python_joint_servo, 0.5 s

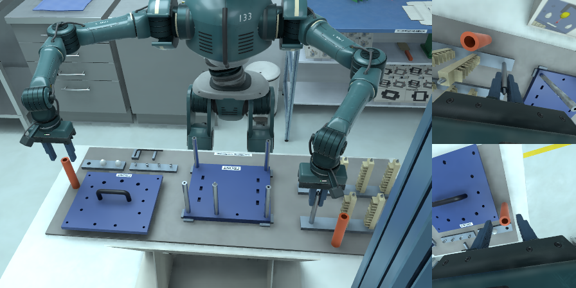R joints 93 68 -97 80 -88 86 -167, 482 -463 146, 0 0 -100, -1 -100 0, 52. L joints 89 37 -98 66 -87 82 -151, 576 272 114, -1 -1 -100, -1 -100 1, 13. Torso joints 446. Base. Camera 1233 100 901, -74 -10 -67, -10 99 -4
right.servo_j([1.622, 1.183, -1.697, 1.404, -1.537, 1.494, -2.915])
right.gripper.move(0.052)
left.servo_j([1.549, 0.648, -1.704, 1.160, -1.519, 1.434, -2.642])
left.gripper.move(0.013)
torso.move(0.446)
base.move(0.000, 0.000, 0.000)

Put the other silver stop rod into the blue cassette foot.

right.servo_j([1.623, 1.182, -1.699, 1.403, -1.536, 1.493, -2.916])
left.servo_j([1.646, 0.649, -1.716, 1.246, -1.472, 1.499, -2.562])
left.gripper.move(0.000)
